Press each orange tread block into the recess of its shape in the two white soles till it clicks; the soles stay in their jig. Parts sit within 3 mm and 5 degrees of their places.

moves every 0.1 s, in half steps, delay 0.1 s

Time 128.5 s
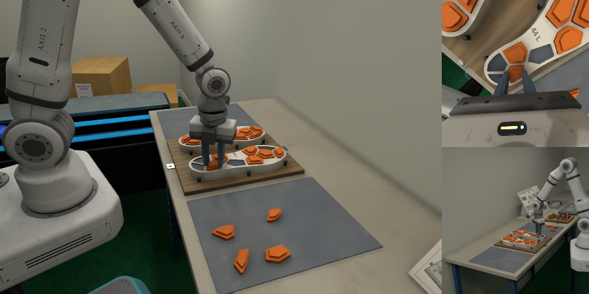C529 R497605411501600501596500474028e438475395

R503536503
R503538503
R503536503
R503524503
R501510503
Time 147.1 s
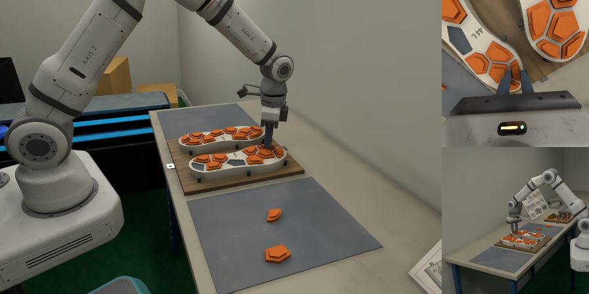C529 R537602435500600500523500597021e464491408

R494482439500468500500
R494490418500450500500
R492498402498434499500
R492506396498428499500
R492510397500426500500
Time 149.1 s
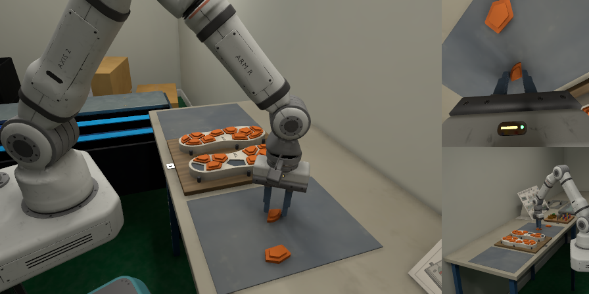C529 R532612373500600500404500529029e465489380

hold
R500504500500500500500
hold
R500502500
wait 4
R497488501
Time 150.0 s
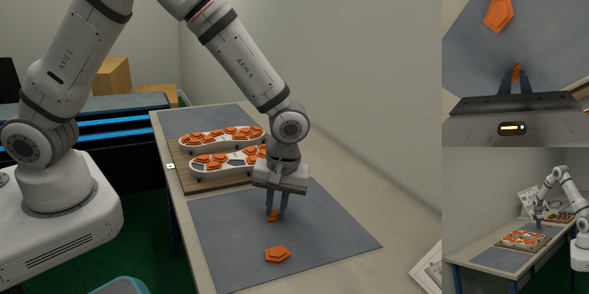C529 R532613373500600500404500529017e466489380

R493474506500504500500
R481458516500518500500
R467450528502534501500
R449450542502554501500
R433456555501572503500
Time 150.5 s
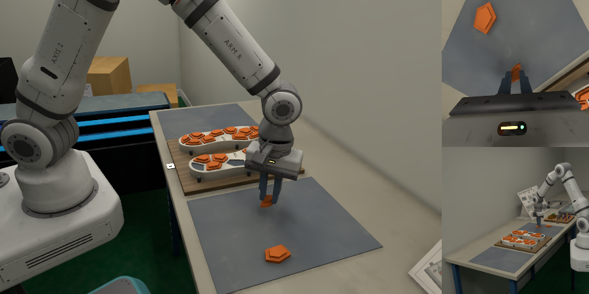C529 R525602379500600500414500552017e455482383

R423466564503580503500
R422478566503580503500
R419486567502580505500
R419492569504580506500
R419498567504580506500
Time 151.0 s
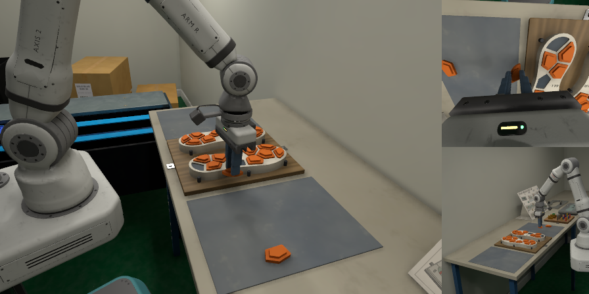C529 R504597397498600502473497596017e437474389

R422504566504580506500
R431510559504572506500
R445516547504558506500
R464518531504542506500
R480518518503526503500
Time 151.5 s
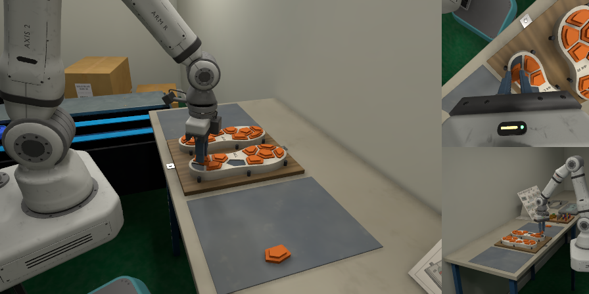C529 R487599410496600507532495595017e429472392

R491512507501512503500
R497504503
hold
hold
R500506500
R500512500
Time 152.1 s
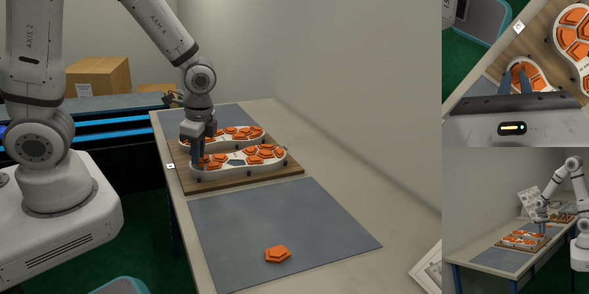C529 R486601411495600507537495593018e430472392

R500512500
R500508500
R501504496
R505504493
R505506493494500498500
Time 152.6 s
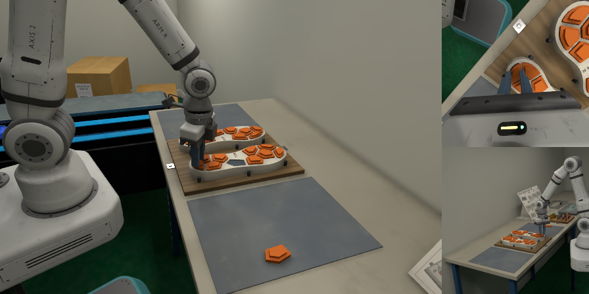C529 R486603411495600507537495593018e432473393

R503510497488500493500
R502516501488500493500
R501526503493500495500
R501534503
R499542502
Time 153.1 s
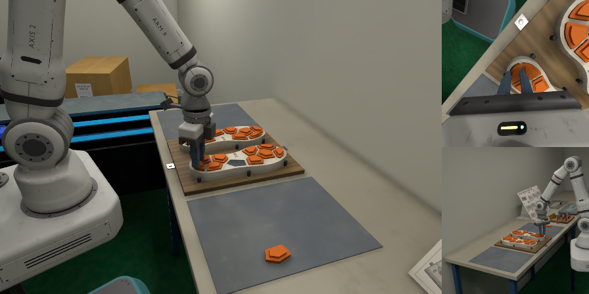C529 R486604411501600501537499593018e431472394

R499544502
R499542502
R506502502499500502500
hold
hold
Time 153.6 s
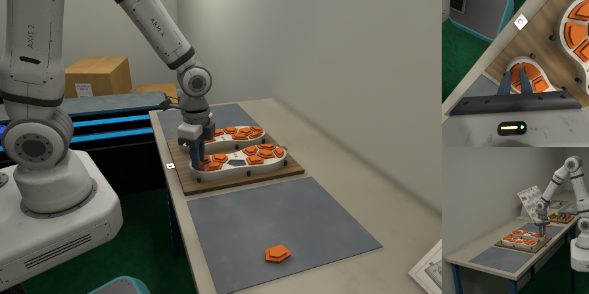C529 R487604411501600502538498593018e430473394

hold
hold
R496504500497500501500
R491504501
hold
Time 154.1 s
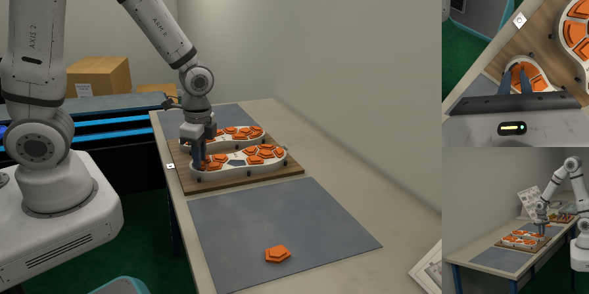C529 R487604411501600500538499593018e430472394

hold
hold
R495500496499498504500
R496496494499496502500
R499490497507496505500
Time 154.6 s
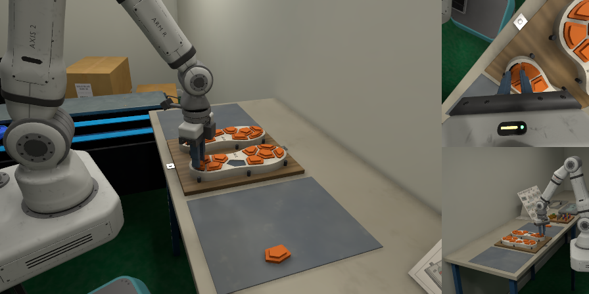C529 R486604411500600500537500593018e430472394

R499486502514498508500
R499490502512500507500
R500496500
hold
hold
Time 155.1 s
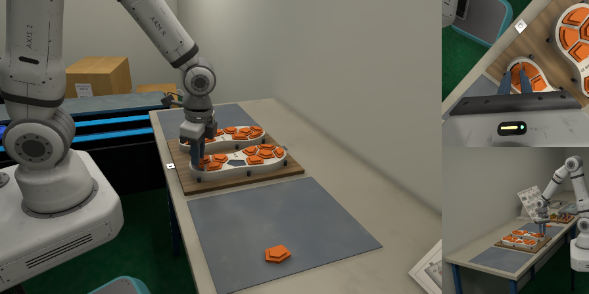C529 R486602411495600508536495593018e430472392

R500506500500502500500
R500510500502504501500
R500510500
R501508498
R501506496
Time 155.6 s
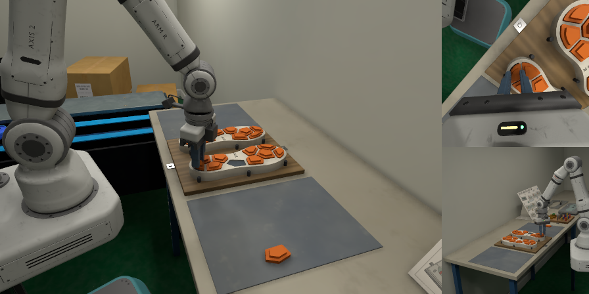C529 R486604410495600508537494593018e432473392

R503504493
R502504494493500497500
R503508499487500495500
R502514501490500494500
R502520501493500495500
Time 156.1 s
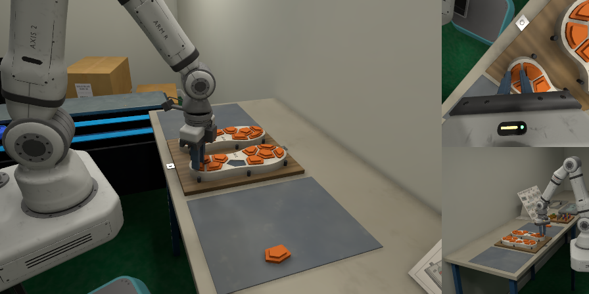C529 R486605410497600503537498593018e432473393

R502528501
R502534501
R502536501
R502534501
R502522501
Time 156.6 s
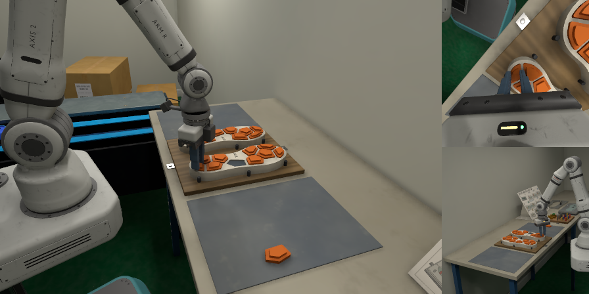C529 R486605410500600500537500593018e432473394

R502508501
R502500501
R502494501
R502494501500500500500
hold
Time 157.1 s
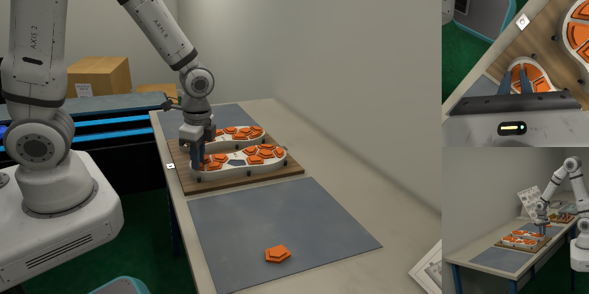C529 R486604410498600500537500593018e431473394

hold
hold
R502502501501500498510
R502502501501500498506
hold
hold
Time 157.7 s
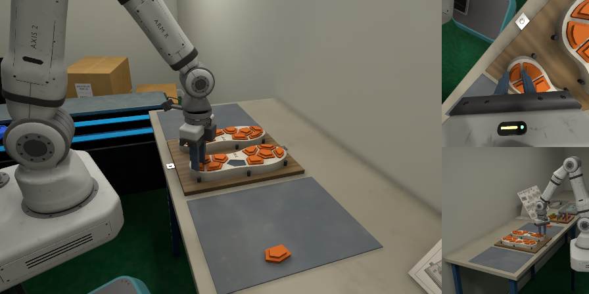C529 R486604410499600500537500593025e431473394

R501498498
R502488494
R508476486500500500522
R519474469500506500500
R533478449500512500500
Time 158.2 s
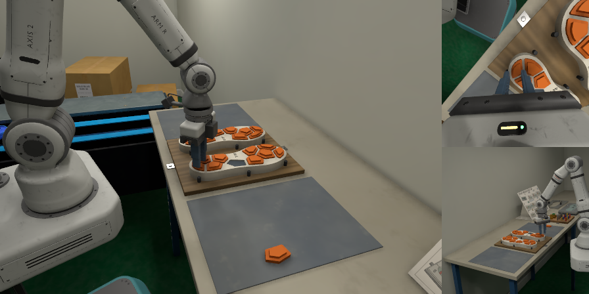C529 R489600407499600501539500592028e429472392

R545486430500518500500
R553494416500524500500
R557502411497526501500
R559508412497526501500
R559512412498526499500
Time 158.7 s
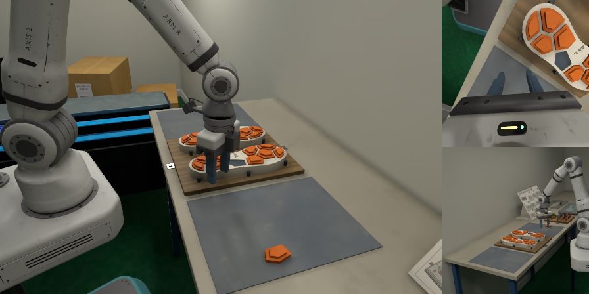C529 R501599387499600501555500583046e435473387

R557516411498526499500
R557518411498528499500
R559520412499528497500
R557520411499526497500
R556522415498526499500
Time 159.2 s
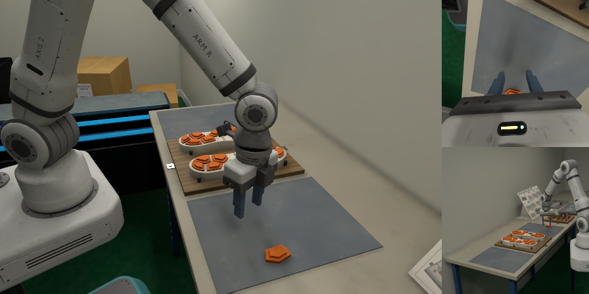C529 R517603363499600501574500567046e450480378

R549522425498524499500
R540522438498518499500
R528516457498512499500
R519512473498508499500
R509508488
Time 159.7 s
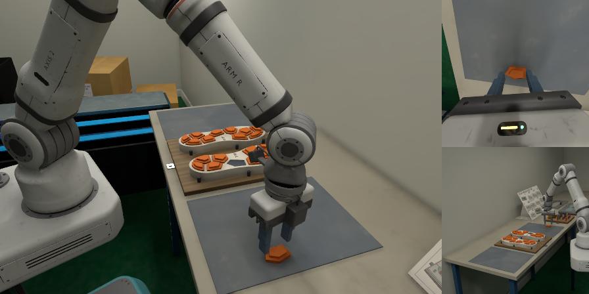C529 R528609346499600500585501552046e462488368

R501502496501502498500
hold
hold
R500510500
R500518500
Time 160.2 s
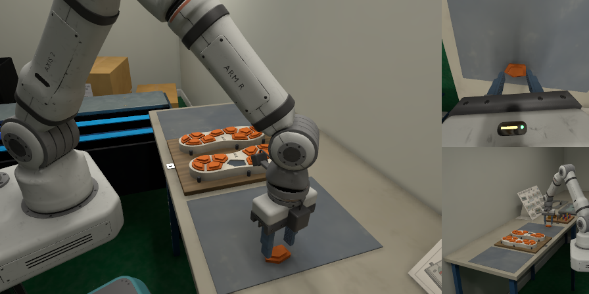C529 R528610345500600500586500552046e463489367

R500518500
R499514502499500502484
R499508502
R500504500
hold
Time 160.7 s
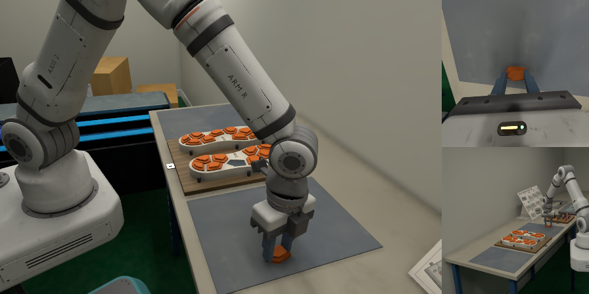C529 R528613346499600500586500552035e464490367

hold
hold
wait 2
R499486502
R498472510
R494458526500504500500
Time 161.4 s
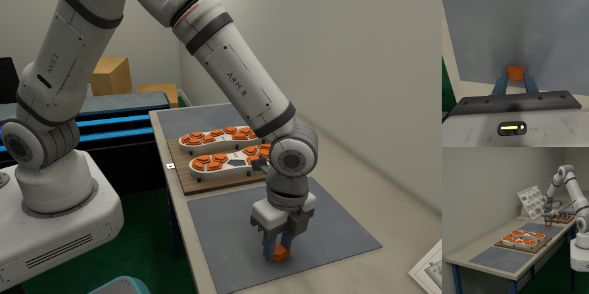C529 R528610346499600500586500552034e463489368

R488454545500508500500
R485452569500510500500
R480458589502514501500
R478466599502514501500
R477474601504514501500
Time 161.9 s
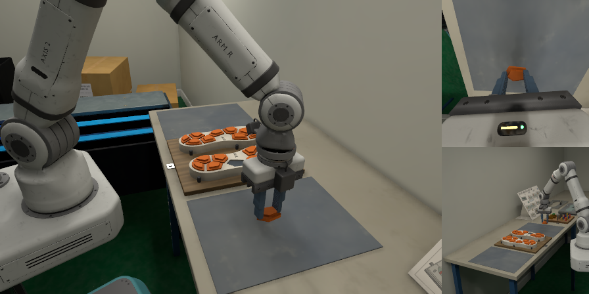C529 R524599366499600500591501542034e453481378

R476482602504516501500
R476488602504516501500
R475492604503514503500
R477496605505514504500
R477502605505516504500
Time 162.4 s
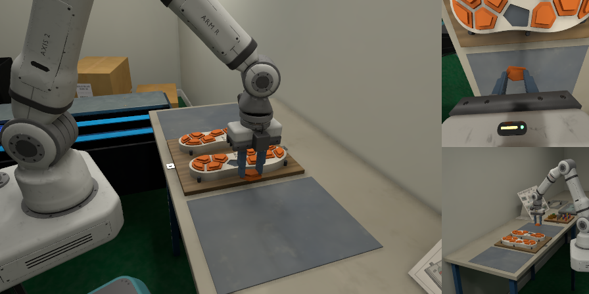C529 R517596394498600502596502529034e447478389

R477508601506516502500
R480514587506512502500
R484520571505510504500
R490522546503508503500
R495522524504506501500
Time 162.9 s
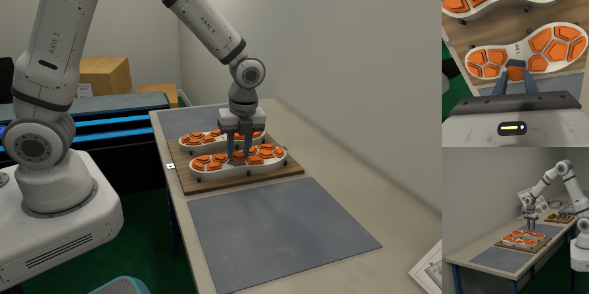C529 R512599415495600506598504519034e447478395

R498512510
hold
R500500500
hold
hold
R500506500
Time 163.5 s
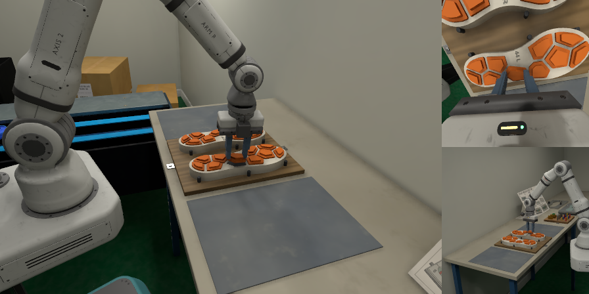C529 R512602417495600507599504517035e449479397

R500510500
R500512500
R501508498
R502504494
R503504493498502499500
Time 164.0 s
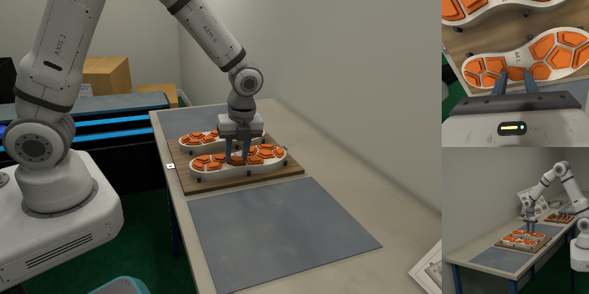C529 R512604416495600507599504517035e450480397

R502506494493502497500
R501508498490500494500
R500512500490500494500
R499520502493500495500
R499528502
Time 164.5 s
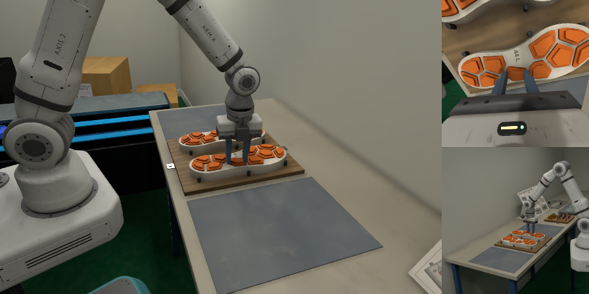C529 R512605416499600500599500516035e450480399

R499534502
R501536503
R501534503
R501522503
R499508502
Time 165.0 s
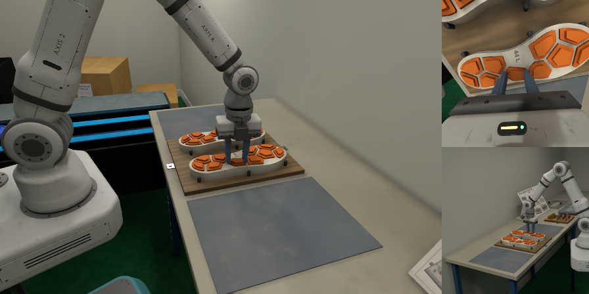C529 R512605416500600500599500516035e450480399

R499500502
R499494502
hold
R502494501
hold
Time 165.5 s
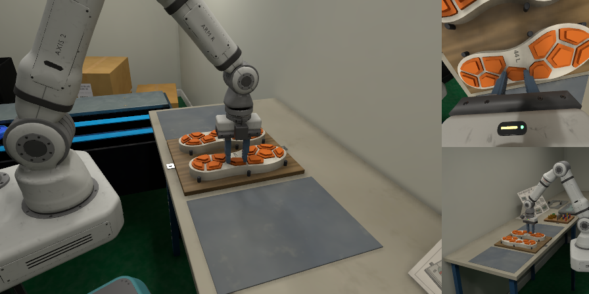C529 R512605416499600499599501516035e449480399

hold
R499498502501500498500
hold
R502500501
R502500501500498500510
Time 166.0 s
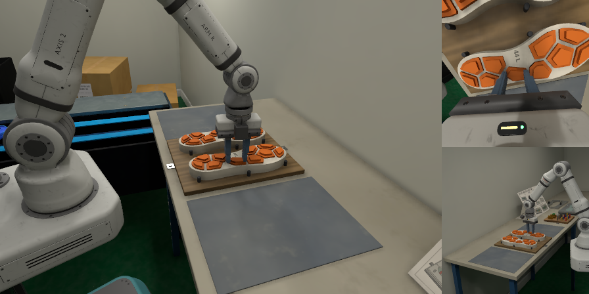C529 R512604416500600499599501516035e449480399

R502500501500500500506
hold
hold
hold
R498500499
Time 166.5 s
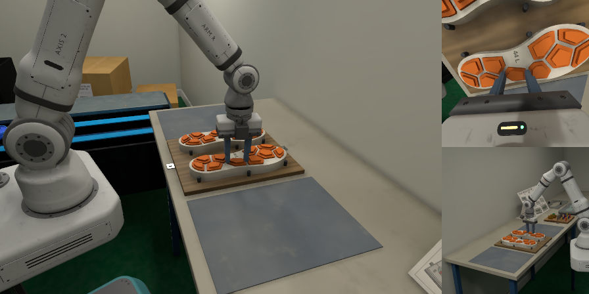C529 R512605416500600499599501516041e449480399

R498496499
R498482499
R499466497500500500540
R498448488500500500540
R496436473500500500540
R491432451500500500540
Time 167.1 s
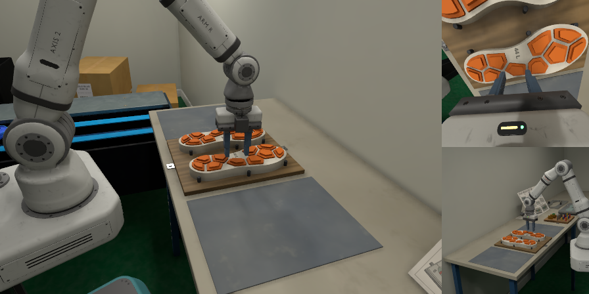C529 R512598415500600499599500516046e445477397

R488432433500500500540
R486440423500500500540
R485450419500500500537
R487462419
R487472426
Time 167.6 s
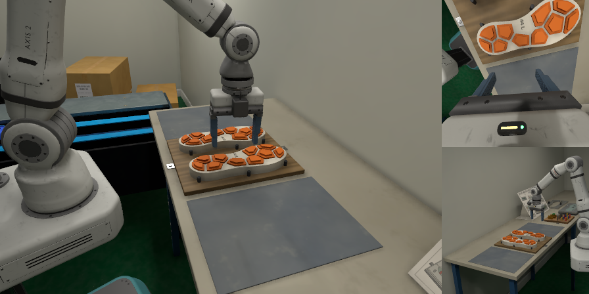C529 R509580395500600500599500516096e429472388

R488482439
R491488451
R496494468
R499498482
hold
